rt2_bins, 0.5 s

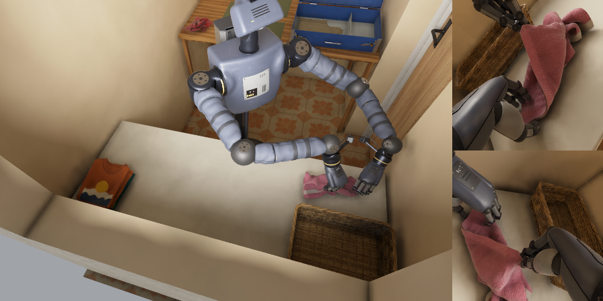R 570 108 107, -18 -1 -98, 98 11 -18, 0, tips 14 44 125, 23 55 127, 4 46 125, -13 47 122, -28 49 109. L 604 260 16, 3 -6 -100, -39 92 -7, 44, tips 15 -19 124, 21 -77 125, 4 -79 125, -13 -76 122, -28 -78 110. Base. Camera 861 -452 1110, -53 20 -82, 43 90 -6

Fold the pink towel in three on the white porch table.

0 128 128 128 128 128 128 255 128 128 128 128 128 128 128 128 128 128 128 128 128 128 128 128 127 128 127 128 128 215 128 119 127 128 136 127 128 135 128 128 134 128 128 134 128 128 128 128
